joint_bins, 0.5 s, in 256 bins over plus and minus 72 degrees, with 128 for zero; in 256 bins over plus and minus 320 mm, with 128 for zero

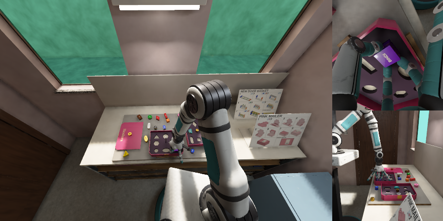R joints -32 38 130 0 11 -72, 375 195 57, 0 0 -100, -23 97 0, 38, tips 0 -27 147, 105 -34 137, 16 22 147, -16 22 147, -103 -34 137. Torso joints 738. Base. Camera 18 204 921, 64 13 -76, 20 -98 0

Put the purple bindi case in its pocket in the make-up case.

128 130 127 128 127 128 36 128 128 128 128 128 128 128 128 128 128 128 128 128 128 128 128 128 128 128
